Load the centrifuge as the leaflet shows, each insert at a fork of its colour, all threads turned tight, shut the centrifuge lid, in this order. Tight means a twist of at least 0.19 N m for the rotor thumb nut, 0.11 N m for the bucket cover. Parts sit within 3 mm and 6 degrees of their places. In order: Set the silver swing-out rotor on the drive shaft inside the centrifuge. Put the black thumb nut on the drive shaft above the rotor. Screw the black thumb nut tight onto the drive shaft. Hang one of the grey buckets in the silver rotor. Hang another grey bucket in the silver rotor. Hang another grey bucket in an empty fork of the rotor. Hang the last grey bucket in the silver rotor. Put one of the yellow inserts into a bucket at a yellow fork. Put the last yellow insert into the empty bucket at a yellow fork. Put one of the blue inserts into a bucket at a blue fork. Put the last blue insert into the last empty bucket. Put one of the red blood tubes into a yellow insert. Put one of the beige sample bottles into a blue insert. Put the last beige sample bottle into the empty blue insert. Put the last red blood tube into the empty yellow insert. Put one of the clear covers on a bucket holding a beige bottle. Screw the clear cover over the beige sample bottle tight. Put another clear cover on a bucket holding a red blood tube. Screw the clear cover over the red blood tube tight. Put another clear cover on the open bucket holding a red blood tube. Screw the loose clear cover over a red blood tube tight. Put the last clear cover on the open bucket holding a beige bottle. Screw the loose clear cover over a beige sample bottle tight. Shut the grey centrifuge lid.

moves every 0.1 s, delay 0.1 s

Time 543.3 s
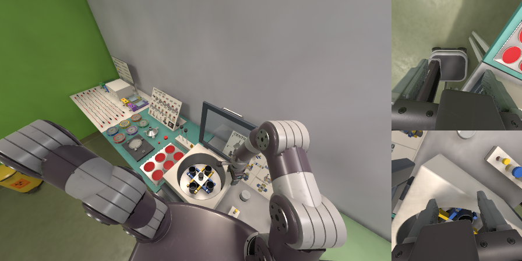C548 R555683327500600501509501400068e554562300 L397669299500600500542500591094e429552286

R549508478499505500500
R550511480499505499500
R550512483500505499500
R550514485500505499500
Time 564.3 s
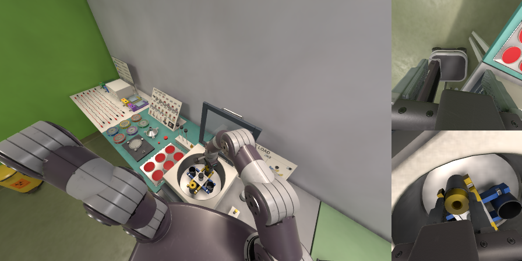C548 R523699351499600501547501412039e535585313 L397670299500600500542500591094e429553285

hold
hold
R500500499500500500514
hold
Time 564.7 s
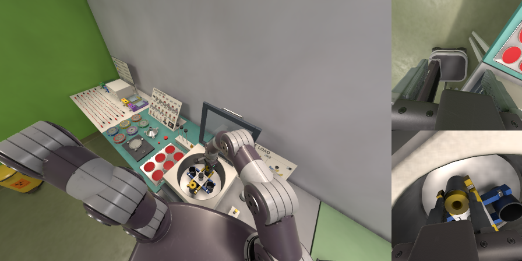C548 R523700352499600501547502412039e535586313 L397670299500600500542500591094e429553285

hold
R501499499
hold
hold
hold
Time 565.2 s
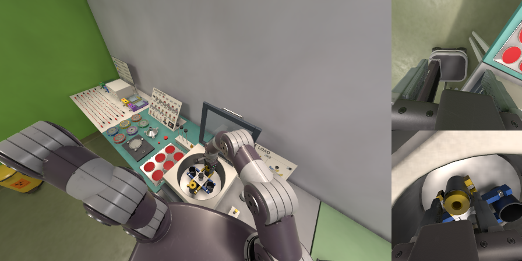C548 R523700351499600501547501412053e535586313 L397670299500600500542500591094e429553285

hold
R501492499499500499500
R502484498
R508477494
R516475487500500500515
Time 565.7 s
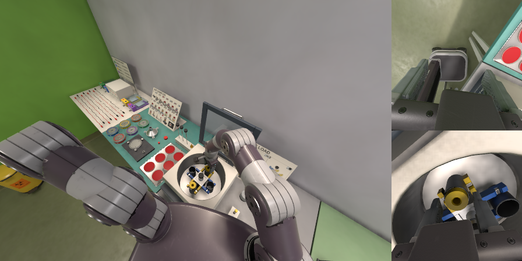C548 R523696351500600500547500412053e535583312 L397670299500600500542500591094e429553285

R527475480
R536477474
R541482471
R544488470
